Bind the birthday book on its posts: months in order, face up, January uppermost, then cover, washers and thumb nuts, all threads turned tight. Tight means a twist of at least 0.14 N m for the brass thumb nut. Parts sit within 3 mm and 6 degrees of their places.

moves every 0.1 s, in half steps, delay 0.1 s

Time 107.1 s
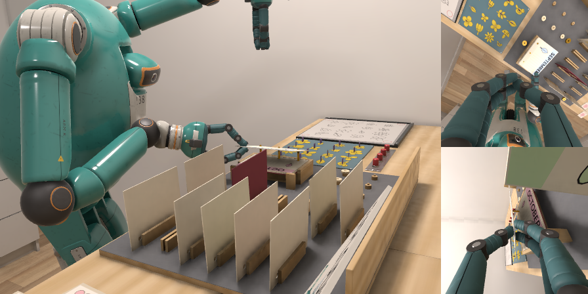C515 R509567506598520507482596480000t500492644i512506646m488506646e416570439 L526505536500600500504500400000t500505645i512497646m488497646e491467599

R496490502512500492500
R498494501
hold
hold
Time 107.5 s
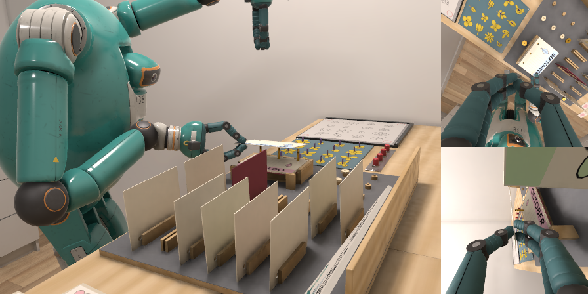C515 R509565507598515509486598487000t500492644i512506646m488506646e413570439 L526505536500600500504500400000t500505645i512497646m488497646e491467599

hold
hold
hold
hold
hold
hold
hold
hold
hold
Ri500489495
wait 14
R501506497501498502500
R503512497500498504500
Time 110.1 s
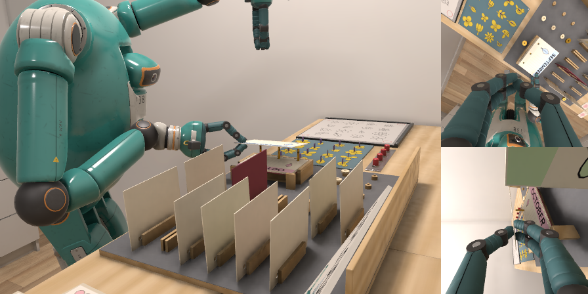C515 R509565507598515509486598487000t500492644i512505646m488506646e413570439 L526505536500600500504500400000t500505645i512497646m488497646e491467599

R504512498491500509500
R503506501485500511500
R501502502488500508500
hold
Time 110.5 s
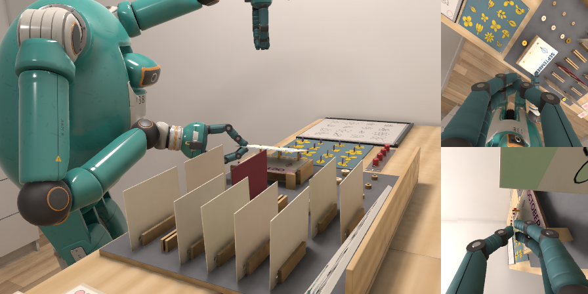C515 R509567506597521508481596482000t500492644i512505646m488506646e416569438 L526505536500600500504500400000t500505645i512497646m488497646e491467599

hold
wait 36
Rt500511496
Rt500505498i500495498m500496499
Rt500500499i500501500m500501500
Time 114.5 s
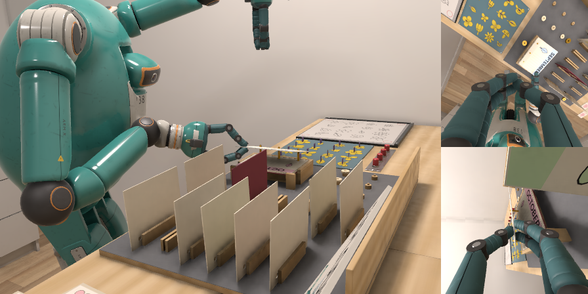C515 R509567506597522508480596479000t500492645i512505646m488506646e416569438 L526505536500600500504500400000t500505645i512497646m488497646e491467599

Rt500498500i500502500m500502500
Rt500497500i500503500m500503500
Rt500497500i500503500m500504500
Rt500495500i500507500m500505500
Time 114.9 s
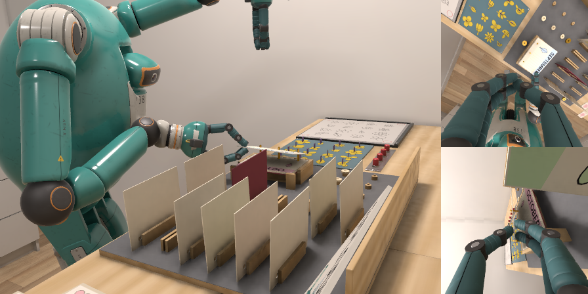C515 R509567506597522508480596479001t500490645i512508647m488508646e416569438 L526505536500600500504500400000t500505645i512497646m488497646e491467599

Ri500506500
hold
Rm500502501
hold
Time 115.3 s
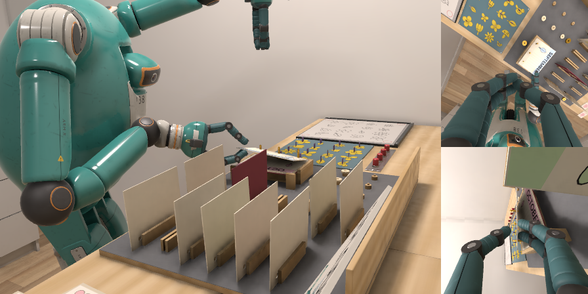C515 R509567506597522508480596479011t500485645i512514647m488513646e416569438 L526505536500600500504500400000t500505645i512497646m488497646e491467599

R490498502
R476496506e488500499
R468496508
R466496507t500499501
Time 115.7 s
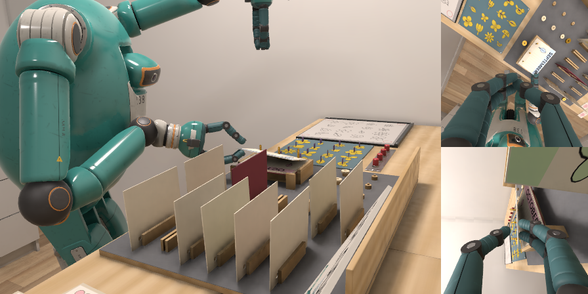C515 R507567507597522508480596479013t500485645i512515647m488514647e415570438 L526505536500600500504500400000t500505645i512497646m488497646e491467599

R484492503m500501500
R512484497
R539476489
R560466482
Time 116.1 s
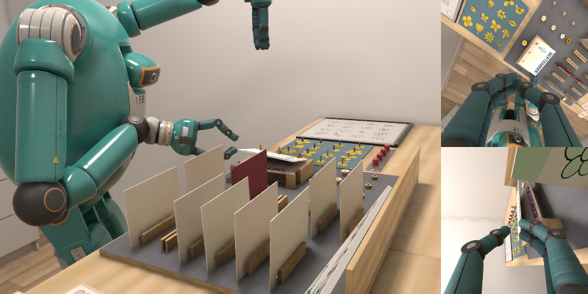C515 R505564507597522508480596479014t500484646i512515647m488515647e416570439 L526505536500600500504500400000t500505645i512497646m488497646e491467599

R574456480
R584450482e588484491
R578446474495494494500e578466465
R564438458486484484500m500499500
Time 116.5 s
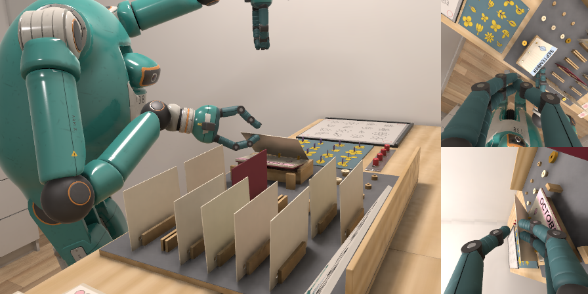C515 R519556503597522508480596480014t500484646i512515647m488516647e429568437 L526505536500600500504500400000t500505645i512497646m488497646e491467599

R544438443479476477500m500499499
R528444435474470472500
R517456431471468474500
R512470429466468478500
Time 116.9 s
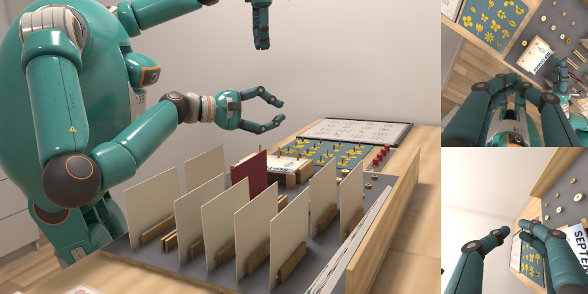C515 R530542492597509522500593464014t500484646i512515647m488515646e435551417 L526505536500600500504500400000t500505645i512497646m488497646e491467599

R510482430464466483500e469372417
R508492430463466486500e473376435
R509500432462468489500e469412461
R509504432458468490500
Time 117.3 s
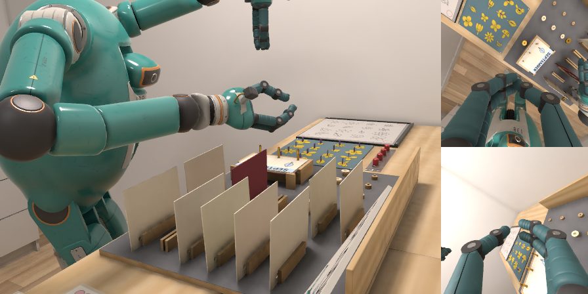C515 R533536477590504544524579444014t500484646i512515647m488515646e428524399 L526506536500600500504500400000t500505645i512497646m488497646e491467599

R508506430459468492500
R508512430457470493500
R508512430457470493500
R507510433457468493500e507502501
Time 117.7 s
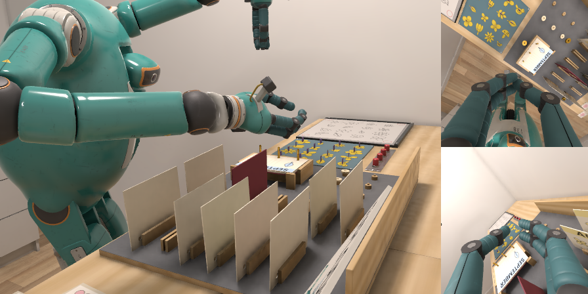C515 R534538462578516561543556430014t500484646i512515647m488515646e421520397 L526505536500600500504500400000t500505645i512497646m488497646e491467599

R506510436460468494500e522490499
R507508433460468494500
R507508433460470494500
R508510435457470493500
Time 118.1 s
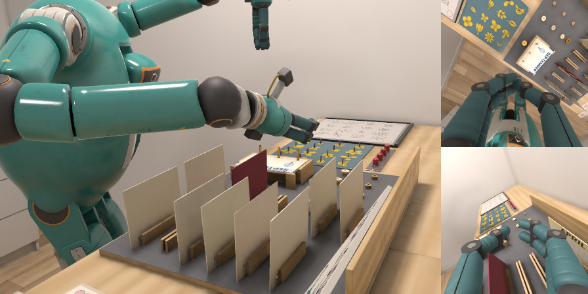C515 R536540447563533570563531429014t500484646i512515647m488515646e425519397 L526505536500600500504500400000t500505645i512497646m488497646e491467599

R508510435457470493500
R508510435458470495500
R507520442463472495500
R505534454472478495500
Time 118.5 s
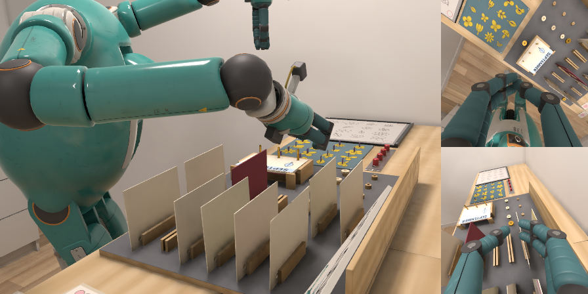C515 R537543432549553569579505439014t500484646i512515647m488515646e434514397 L526505536500600500504500400000t500505645i512497646m488497646e491467599

R503542472481488497500
R500536489
R499524498
R500512500500500500500
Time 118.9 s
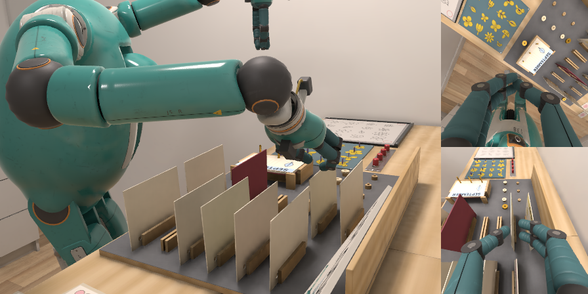C515 R538551426543562566585495448014t500484646i512515647m488515646e438515399 L526505536500600500504500400000t500505645i512497646m488497646e491467599

hold
hold
hold
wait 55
R499512503
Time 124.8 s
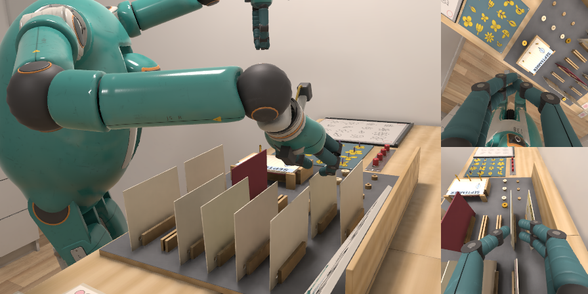C515 R538552426543562566585495448014t500484646i512515647m488515646e438516399 L526505536500600500504500400000t500505645i512497646m488497646e491467599

R499524503
R499530503
R499532503
R499530503e499508503
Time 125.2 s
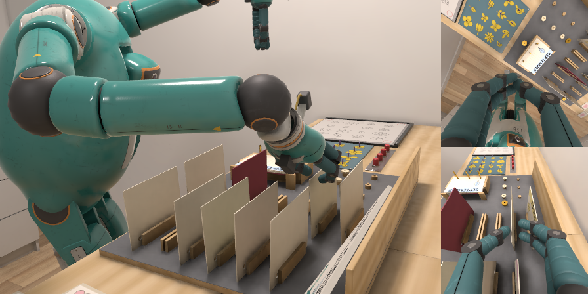C515 R537556426543562566585495448014t500484646i512515647m488515646e438518399 L526505536500600500504500400000t500505645i512497646m488497646e491467599

R500522500t500505500i500495500m500497501
Rt500506500m500496501
R500504500t500506500i500494500
Rt500506500i500494500m500494500
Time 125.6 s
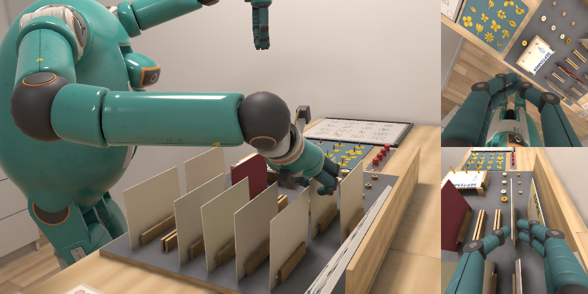C515 R537561426543562566585495448008t500487646i512512647m488513647e438520400 L526505536500600500504500400000t500505645i512497646m488497646e491467599

R500498500t500506500i500494500m500494500
R500484500m500494499
R500466500t500504498i500496498m500498499
R500446500t500509495i500492496m500495497
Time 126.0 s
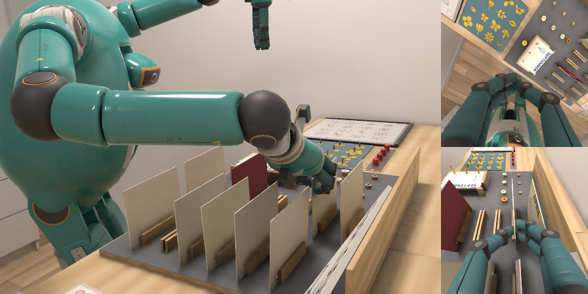C515 R537559426544562566585495448000t500492647i512508648m488508647e438518399 L526505536500600500504500400000t500505645i512497646m488497646e491467599

R500428500t500514492i500489494m500491495
R500412500i500489494m500490495
R498402501503500501500t500514493i500488494m500489495
R499406507507504501500
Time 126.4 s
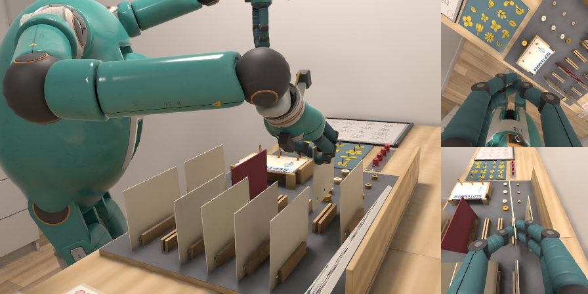C515 R537545426543562566585495448000t500494645i512507647m488507646e438512398 L526505536500600500504500400000t500505645i512497646m488497646e491467599

R497418519514508502500i500488495e488462492
R493446534527516506500
R489470549537522505500
R488490556545526506500
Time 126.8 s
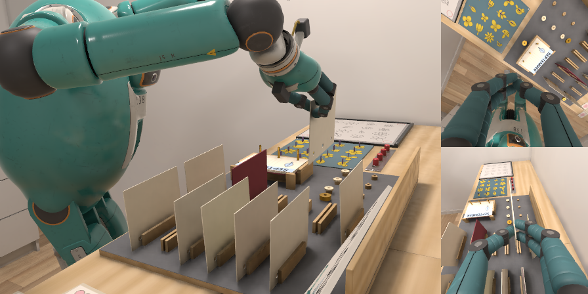C515 R537527431547555569582503442000t500494645i512507647m488507646e435504396 L526505536500600500504500400000t500505645i512497646m488497646e491467599

R488500556545526506500
R487504559545526506500
R487504559545526506500
R485504559545526506500
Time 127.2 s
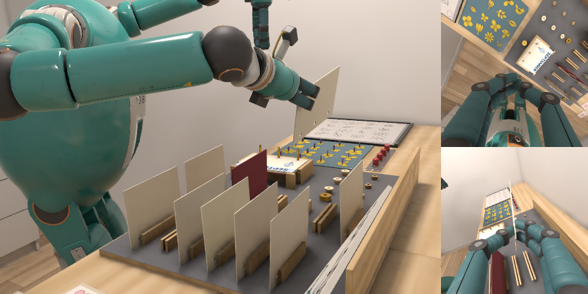C515 R534525443559534574568528433000t500494645i512507647m488507646e425512395 L526505536500600500504500400000t500505645i512497646m488497646e491467599

R485504559545526506500
R488504560546526505500
R488504560545526506500
R488506560544528509500
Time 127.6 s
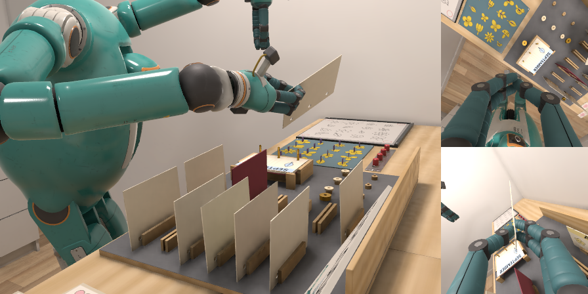C515 R532526456572512568553554435000t500494645i512507647m488507646e417522397 L526505536500600500504500400000t500505645i512497646m488497646e491467599

R489510562544528509500
R488514567542528510500
R489518569543530512500e528532514
R491524568540532515500e541556528
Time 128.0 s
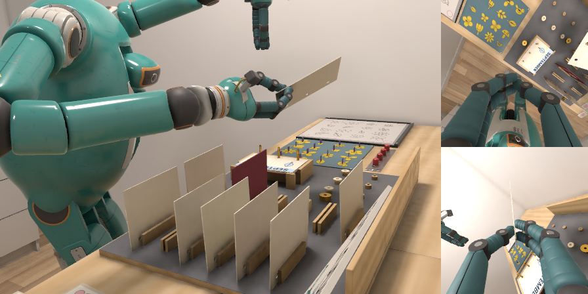C515 R529528470585498553535577447000t500494645i512507647m488507646e417526398 L526505536500600500504500400000t500505645i512497646m488497646e491467599

R493534571537532518500e548580544
R495546577534530522500
R497556580531530525500
R495566581528530529500
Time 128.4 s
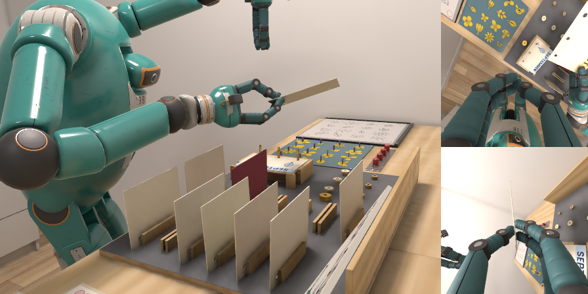C515 R528536486595498531513593467000t500494645i512507647m488507646e427543409 L526505536500600500504500400000t500505645i512497646m488497646e491467599

R489572582525528531500
R469574567520522524500
R448568545514514516500
R436560523506508508500i500487494m500490496
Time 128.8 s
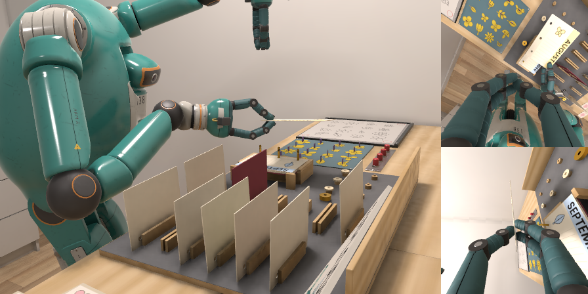C515 R522554504598515511487598486000t500494645i512507647m488507646e426568437 L526505536500600500504500400000t500505645i512497646m488497646e491467599

R435550512e431510507
R450536505
R469522503
R486512502
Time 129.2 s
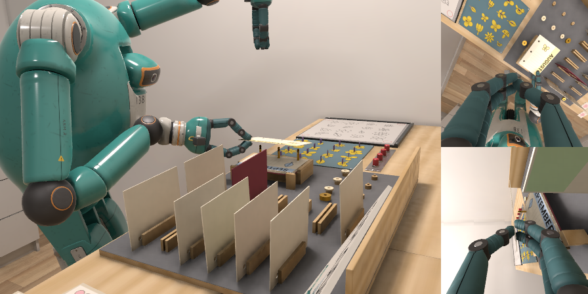C515 R511563506598517509484598488000t500494645i512507647m488508646e416570439 L525505536500600500504500400000t500505645i512497646m488497646e491467599

R496504500
hold
hold
hold
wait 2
